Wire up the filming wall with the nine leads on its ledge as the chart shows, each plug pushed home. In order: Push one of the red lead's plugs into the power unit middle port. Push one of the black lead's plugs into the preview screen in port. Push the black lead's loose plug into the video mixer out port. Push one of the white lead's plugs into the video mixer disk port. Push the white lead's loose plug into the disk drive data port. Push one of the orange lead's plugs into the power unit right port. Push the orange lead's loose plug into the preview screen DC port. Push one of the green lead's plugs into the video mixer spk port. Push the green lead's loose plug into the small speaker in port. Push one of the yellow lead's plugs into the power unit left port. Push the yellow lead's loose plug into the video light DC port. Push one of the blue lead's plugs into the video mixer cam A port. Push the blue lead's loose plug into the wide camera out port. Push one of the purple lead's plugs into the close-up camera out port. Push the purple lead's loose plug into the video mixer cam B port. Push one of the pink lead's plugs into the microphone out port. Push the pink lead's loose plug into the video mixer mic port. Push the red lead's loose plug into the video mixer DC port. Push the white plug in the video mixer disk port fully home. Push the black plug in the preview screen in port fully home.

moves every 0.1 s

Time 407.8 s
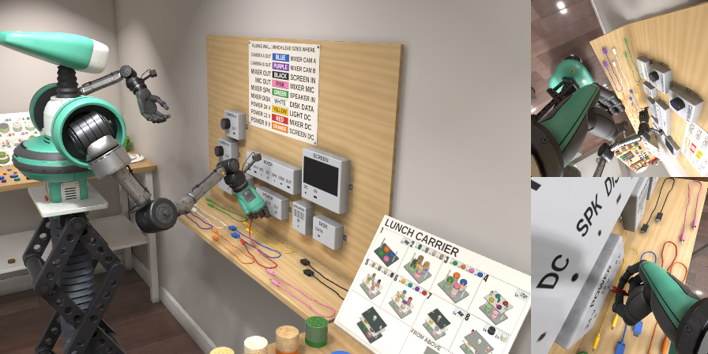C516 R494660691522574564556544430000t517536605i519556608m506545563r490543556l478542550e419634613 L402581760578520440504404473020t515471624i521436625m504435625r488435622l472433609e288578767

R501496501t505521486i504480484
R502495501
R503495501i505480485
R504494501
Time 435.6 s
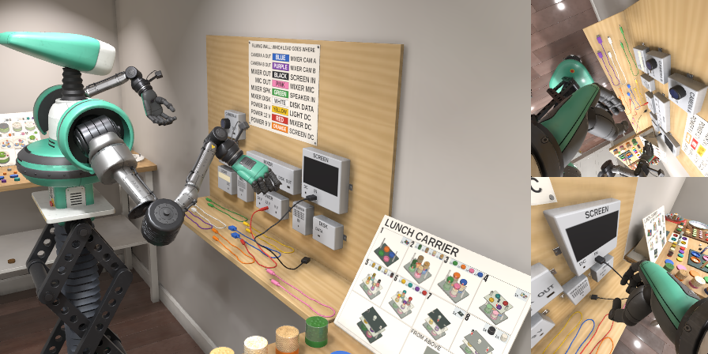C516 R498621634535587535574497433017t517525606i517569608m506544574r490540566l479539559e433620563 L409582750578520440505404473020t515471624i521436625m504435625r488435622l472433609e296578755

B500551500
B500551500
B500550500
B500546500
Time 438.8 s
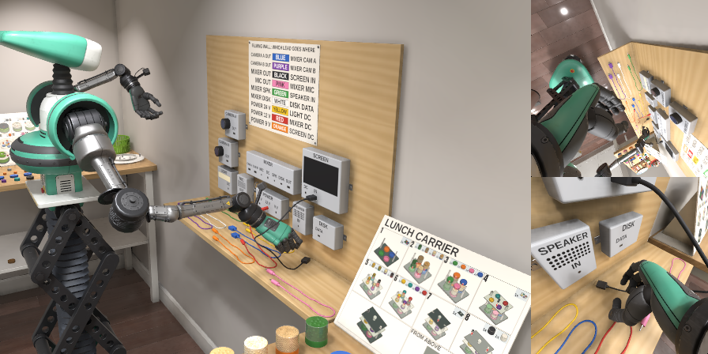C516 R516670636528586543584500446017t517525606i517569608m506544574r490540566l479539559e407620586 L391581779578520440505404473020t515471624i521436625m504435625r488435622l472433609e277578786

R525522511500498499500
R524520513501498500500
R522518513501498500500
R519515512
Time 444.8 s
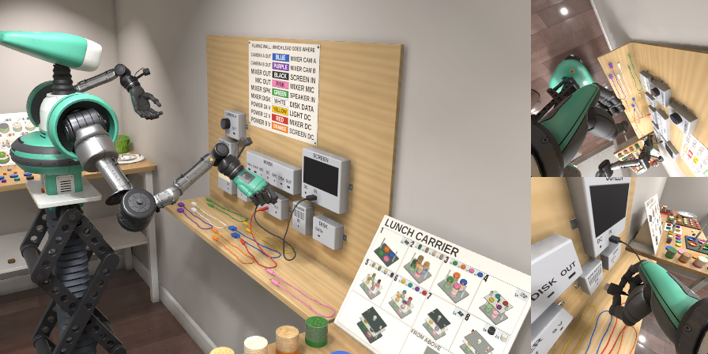C516 R500635650543585529562496421008t520531607i518562608m507545562r490543556l478541551e411622594 L391582779578520440505404473020t515471624i521436625m504435625r488435622l472433609e277578786

R507479522499507500500
R517494521499504501500t501522487i504479486
R521503517t500517490i503482489m500500499r500501499l501501499
R516505510t500513493i502486492r499501498l500501499
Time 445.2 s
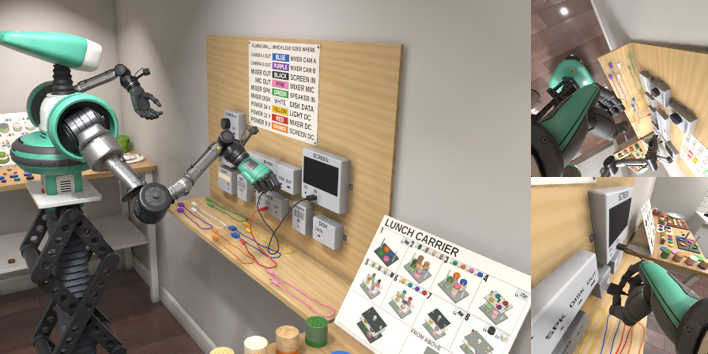C516 R504630658545586525556495417008t520531607i518562608m507545562r490543556l478542551e419622606 L391581779578520440505404473020t515471624i521436625m504435625r488435622l472433609e277578786

R507503504t500514492i502485491r500500499
Rt500513493i503486492
Rt499510495i502489494
Rm500500501l501500501
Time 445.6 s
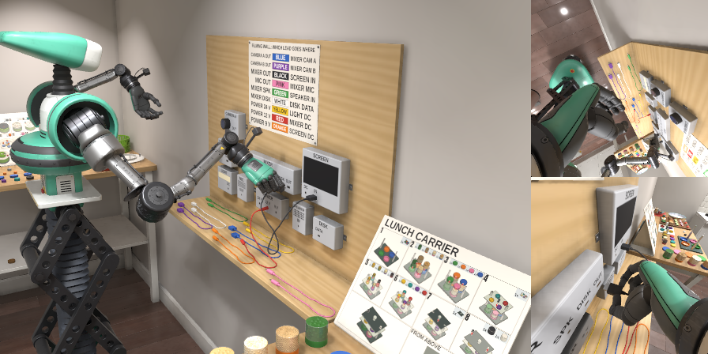C516 R507631660545586525556495417008t520531607i519562608m507545562r490543555l477542550e420622607 L391581779578520440504404473020t515471624i521436625m504435625r488435622l472433609e277578786

Rt500510495
R501500500
hold
hold
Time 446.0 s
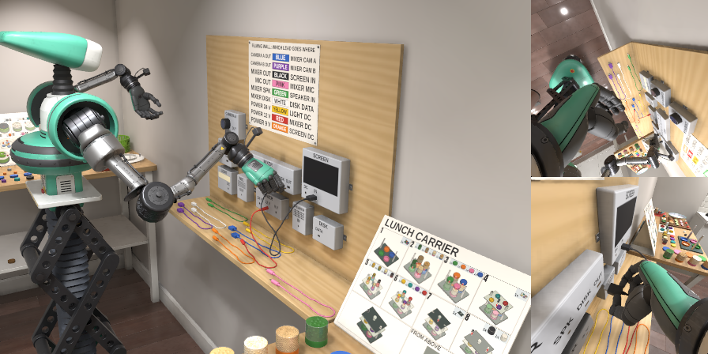C516 R507631660545586525556495417008t519531607i518562608m507545562r490543555l478542551e420622607 L391582779578520440505404473020t515471624i521436625m504435625r488435622l472433609e277578786

hold
hold
hold
R505500503501501500500
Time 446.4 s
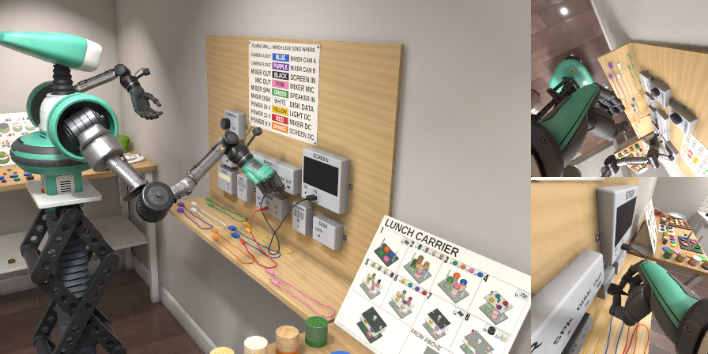C516 R507631660545586525556495417008t519531607i518562608m507545562r490543555l478543551e420622607 L391581779578520440504404473020t515471624i521436625m504435625r488435622l472433609e277578786

R509499505
R509499506501501501500
R507499504
R504500502
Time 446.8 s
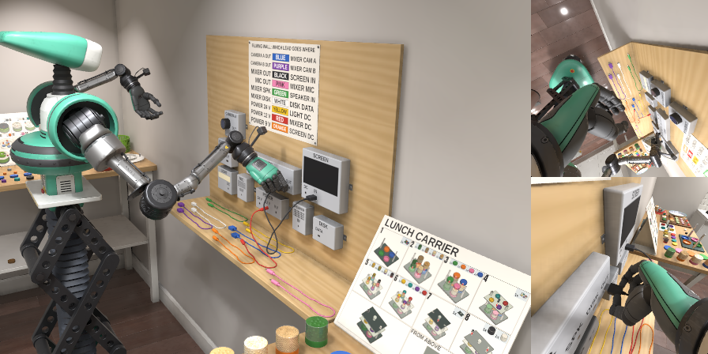C516 R510631662544586526555496417008t519531607i518562608m507545562r490543555l478543551e421621611 L391582779578520440505404473020t515471624i521436625m504435625r488435622l472433609e277578786

Rt501511494i503487493r500500501l500499500
Rt501514493i503485491
Rt502516491i504483489
Rt502519490i504481488
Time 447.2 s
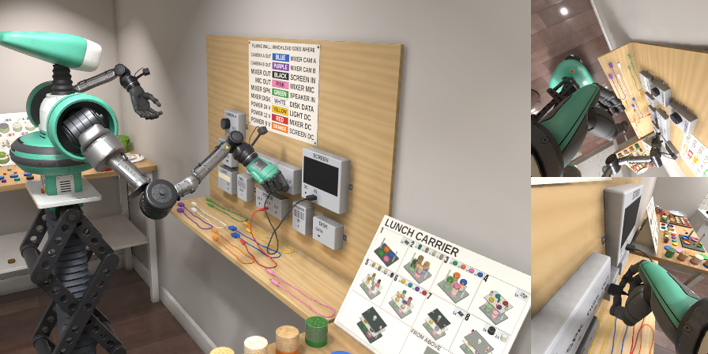C516 R510631662544586526555496417008t519531607i518562608m507545562r490543556l478542551e422621611 L391581779578520440504404473020t515471624i521436625m504435625r488435622l472433609e277578786

Rt503520488i505479486
R502500501500501500500t502523486i505477484
R503500502500502500500
R504499503500503499500
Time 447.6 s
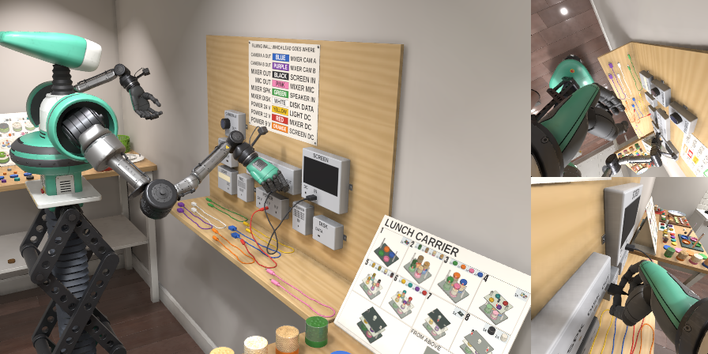C516 R510631662545586525554496416008t519531607i518562608m507545562r490543556l478542551e422621612 L391581779578520440504404473020t515471624i521436625m504435625r488435622l472433609e277578786

R504499504500503499500
R505500505500503500500
R506500506500503500500
R506500506
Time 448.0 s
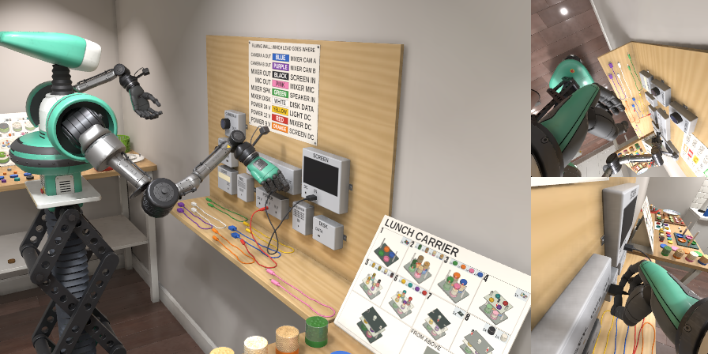C516 R511631662546586523550496413008t517531606i518562609m507545562r490543556l478542551e423621615 L391581779578520440504404473020t515471624i521436625m504435625r488435622l472433609e277578786

R507500506500501500500
R507500506t506522487
R508500506
R508500506
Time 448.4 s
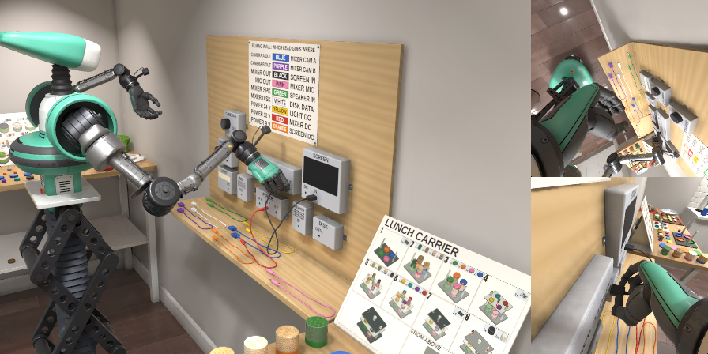C516 R512631663547586522549496413008t516531606i518562609m507545562r490543556l478542551e423620616 L391581779578520440504404473020t515471624i521436625m504435625r488435622l472433609e277578786

R508500505
R507500505t504522486
hold
hold
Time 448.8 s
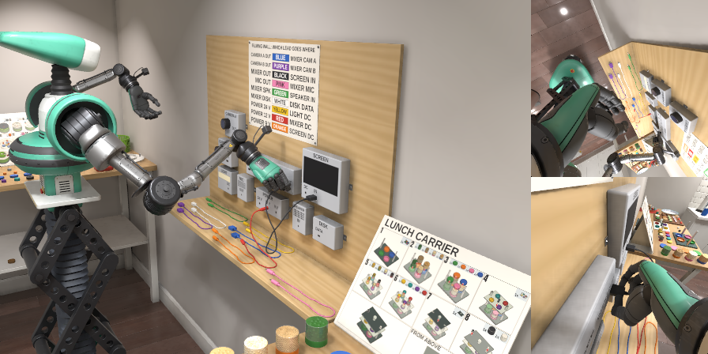C516 R513631664547586522549496413008t516531606i518563609m507545562r490543556l478542551e424620617 L391581779578520440504404473020t515471624i521436625m504435625r488435622l472433609e277578786

hold
R506501504
R504501503500496500500
R502501501500493500500
R500501500500492500500e497499485
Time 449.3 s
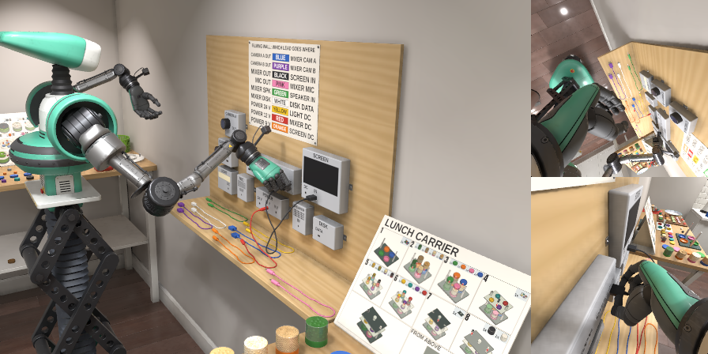C516 R513631663546586524552496415008t517531607i518563609m507545562r490543556l478542551e423620615 L391581779578520440504404473020t515471624i521436625m504435625r488435622l472433609e277578786

R498501500500492500500
R498501500
R498500501500498501500
hold
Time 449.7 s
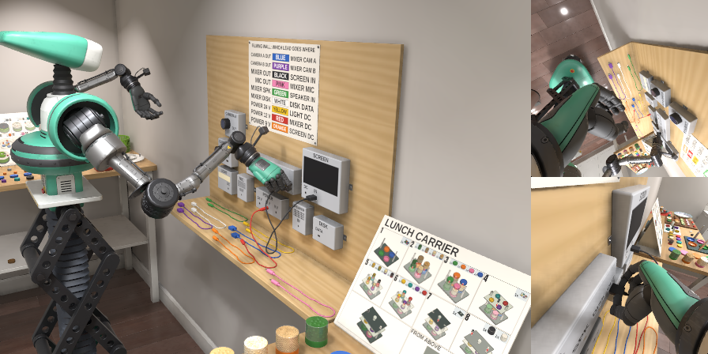C516 R512631663544586527558496419008t519531607i518562609m507545562r490543556l478542551e422620611 L392581779578520440505404473020t515471624i521436625m504435625r488435622l472433609e277578786

hold
R499499500500500500500
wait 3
Rt500515493i502485492
R498500500t500503499i500497499
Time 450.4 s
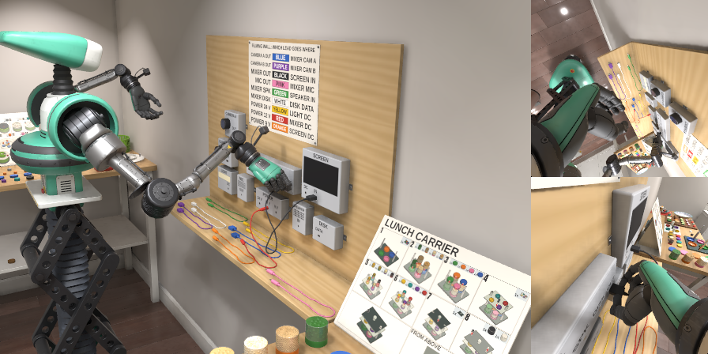C516 R512631663544586527558497419008t519531607i518562609m507545562r490543556l478542551e422620611 L392582779578520440505404473020t515471624i521436625m504435625r488435622l472433609e277578786

R497501500t500499500i501501500
Rt500498500i501502500
Rt500497500i500502500
Rt500497500i500502500
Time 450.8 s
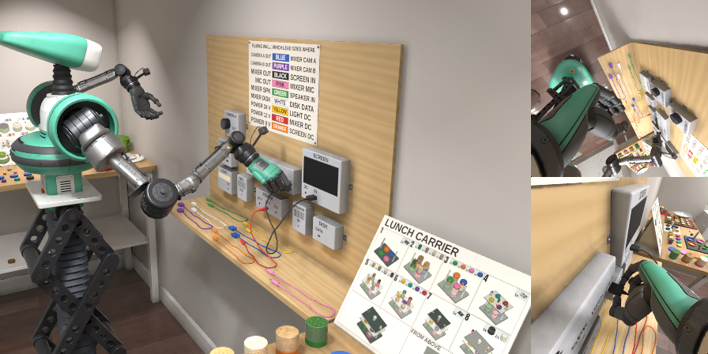C516 R512631663544586527558496419012t519529607i518565609m507545562r490543556l478542551e422620611 L391581779578520440504404473020t515471624i521436625m504435625r488435622l472433609e277578786

Rt500497500i500503500
Ri500502499
Rm500500501r500499501l500500501
Rt499500499i499500499m500499505r500498503l501499504
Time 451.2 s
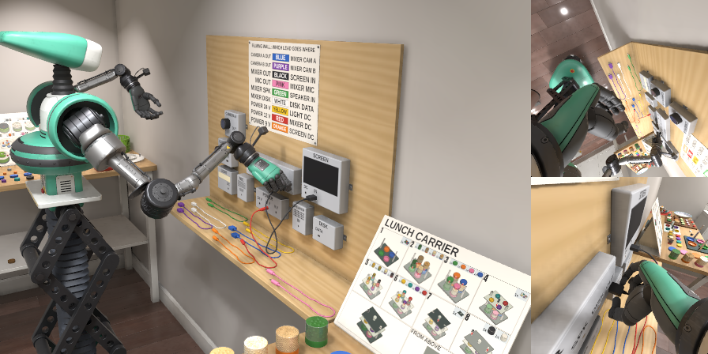C516 R511631663544586527558496419015t519526607i518568608m507545563r490543557l478541551e422620611 L391581779578520440504404473020t515471624i521436625m504435625r488435622l472433609e277578786

Rm500498507r500497505l501499503
Rm500498508r500498506l501498505
Ri500499500m500500506l500500503
Rm500500504r500500504l500500503
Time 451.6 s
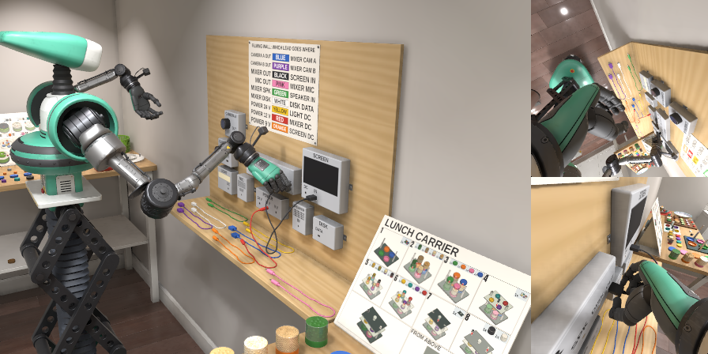C516 R512631663544586527558496419014t518527606i517567608m507543572r490540563l478540556e422620611 L391581779578520440504404473020t515471624i521436625m504435625r488435622l472433609e277578786

R498497498500499500500l500500502
R493490495r500500502
R484484490500497500500l500500501
R473479484500493500500m500500501
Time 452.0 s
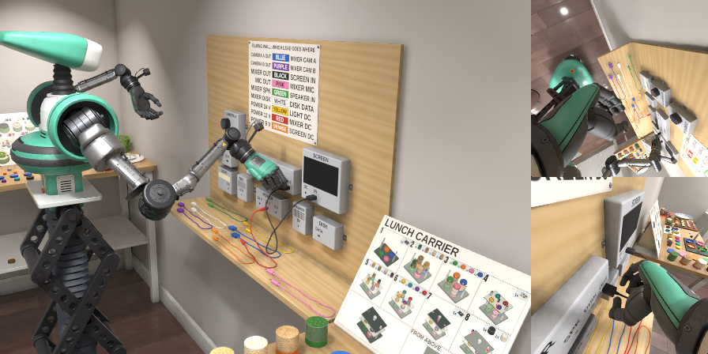C516 R508628661543586528560496420013t518527606i517567608m507543574r490540565l478540558e421620608 L392582779578520440505404473020t515471624i521436625m504435625r488435622l472433609e277578786

R464480485500489500500l501500501
R459487495500485500500l501499501
R459497510500484501500e483501475
R464508527500484501500e488504489
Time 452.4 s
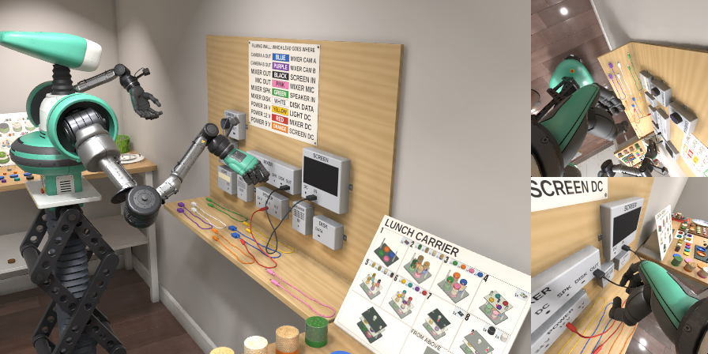C516 R490622660536586537576496435013t518527606i517567608m507543574r490540566l479539559e414621595 L391581779578520440504404473020t515471624i521436625m504435625r488435622l472433609e277578786

R469516539500485501500e492507501
R472519544500485501500e494510507
R472519544501485501500e495510509
R472520543501485501500e496510511
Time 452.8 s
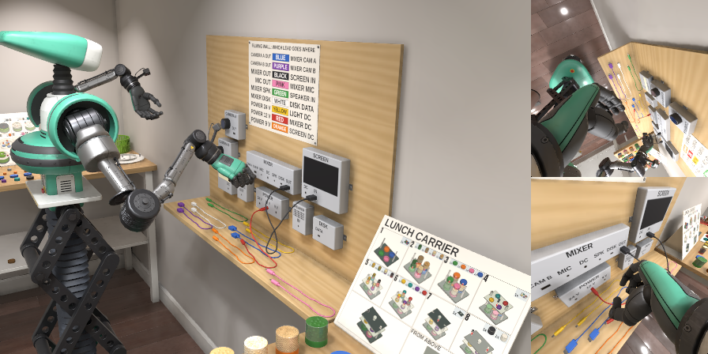C516 R477630678526586544588498453013t518527606i517567608m507543574r490540566l479539560e411624597 L392582779578520440505404473020t515471624i521436625m504435625r488435622l472433609e277578786

R472519542500486501500e496510512
R472518542500486500500e496510514
R472519543501486500500e496510514
R472520543501486501500e497510515
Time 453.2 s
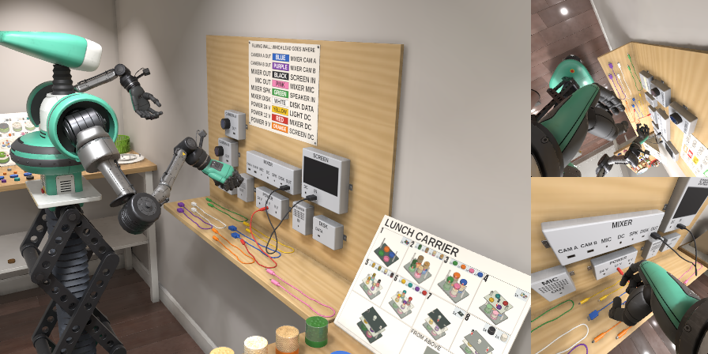C516 R464639696516586549596498471013t518527606i517567608m507543574r490540566l479539560e410628602 L391582779578520440505404473020t515471624i521436625m504435625r488435622l472433609e277578786

R473519543501486501500
R473519542500485500500
R472519542500485500500
R472519542500486500500
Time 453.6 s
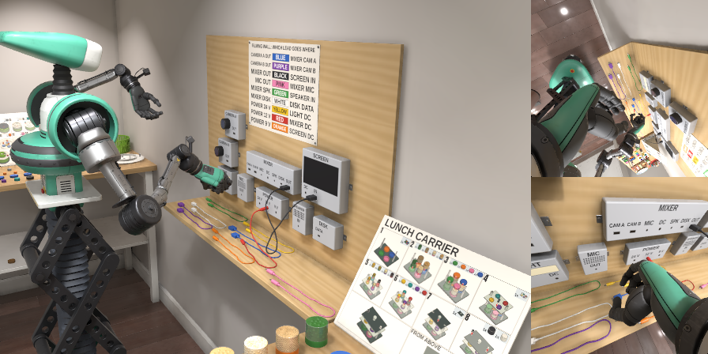C516 R452647714505586551600498492013t518527606i517567608m507543574r490540566l479539560e408632611 L391581779578520440505404473020t515471624i521436625m504435625r488435622l472433609e277578786

R472519543501486501500e499506521
R472519543501486501500e500504521
R473519542500486501500
R473518542500486500500
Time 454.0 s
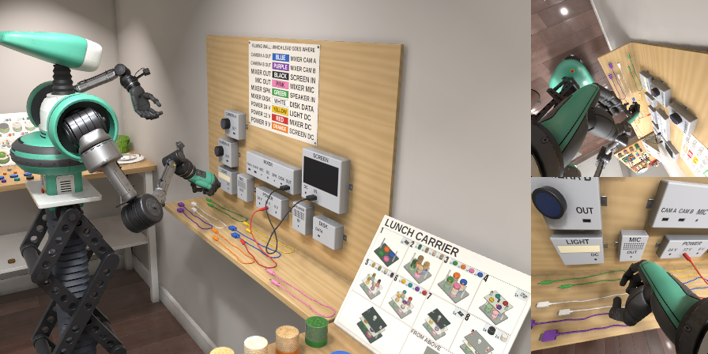C516 R439655732494586551599499513013t518527606i517567608m507543574r490540566l479539560e407635620 L391581779578520440505404473020t515471624i521436625m504435625r488435622l472433609e277578786

R472519543501486500500
R472519543501486500500
R473520542500486501500e499499527
R475521540500486501500e501497526
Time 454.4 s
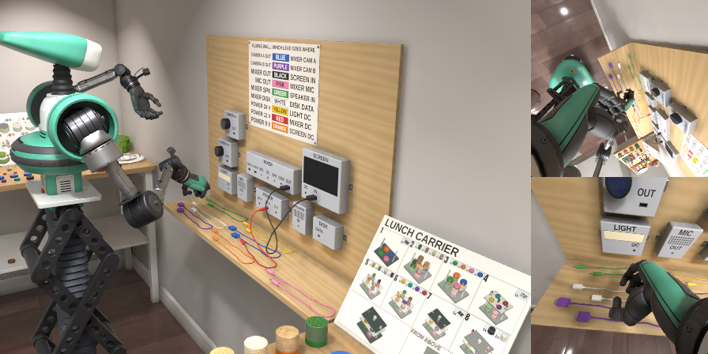C516 R426663750483586549594500533013t518527606i517567608m507543574r490540566l479539560e405636632 L391581779578520440505404473020t515471624i521436625m504435625r488435622l472433609e277578786

R480524534500486501500
R488530524500487500500
R496532515501489500500
R502531506501491501500
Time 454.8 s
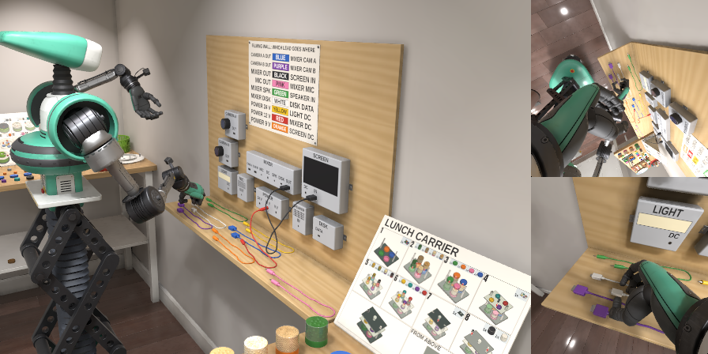C516 R421676760474585545587500550013t518527606i517567608m507543574r490540566l479539560e405635640 L391582779578520440505404473020t515471624i521436625m504435625r488435622l472433609e277578786

R504525502500494501500
R504513499500497500500
hold
hold
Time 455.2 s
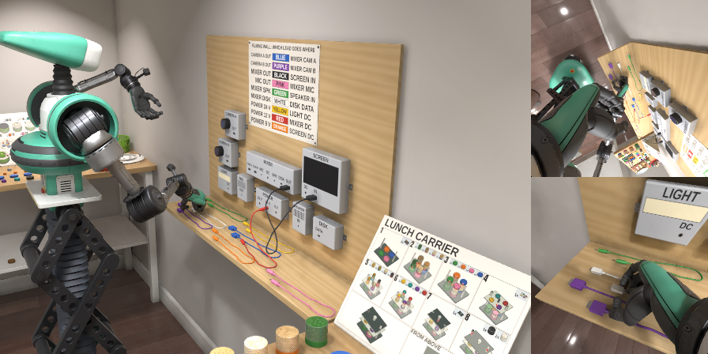C516 R422680760472585544584500553013t518527606i517567608m507543574r490540566l479539560e406634640 L391582779578520440505404473020t515471624i521436625m504435625r488435622l472433609e277578786

R500500500
R502502501i500499499
R507508503t500504499i501496498m500500499r500500499l500500499
R510512505500501500500t499501500i500499500m500501500r500500501l500501500
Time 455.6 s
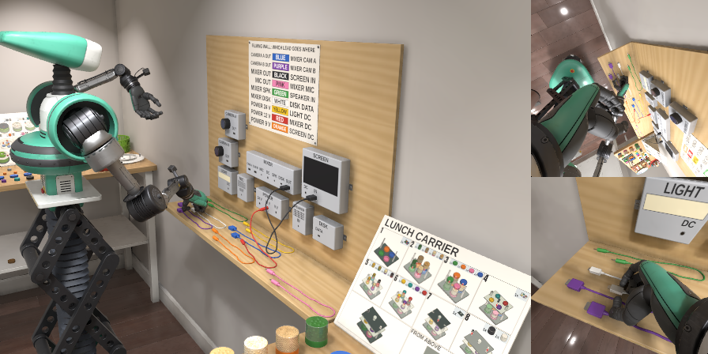C516 R424683761472585544585500553010t518528606i518564606m507543574r490540565l479539559e406634641 L391581779578520440504404473020t515471624i521436625m504435625r488435622l472433609e277578786

R507513503t500505499i501496499m500500498r500500499l500500499
R503513500t500508498i500494499m500500497r500500497l500500497
R499509499500500500500t500499501i499502502m500500501r500500501l500500501
Ri499504502
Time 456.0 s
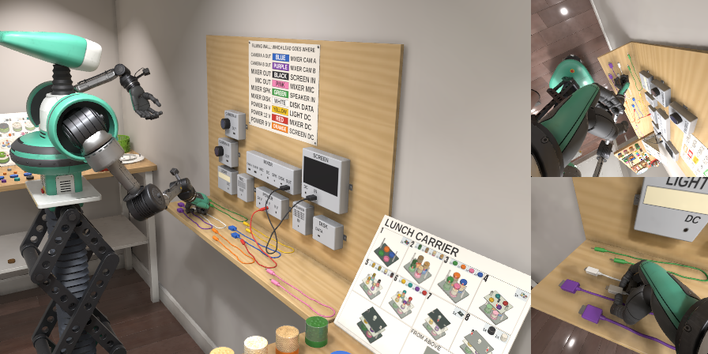C516 R425685762473585545585499553005t518533605i518562607m507543573r490540565l479539559e405634643 L391581779578520440504404473020t515471624i521436625m504435625r488435622l472433609e277578786

Rt499495502i499505502l500500502
Rt499495502i499503501
Rt499495503r499501501
Rt499494503
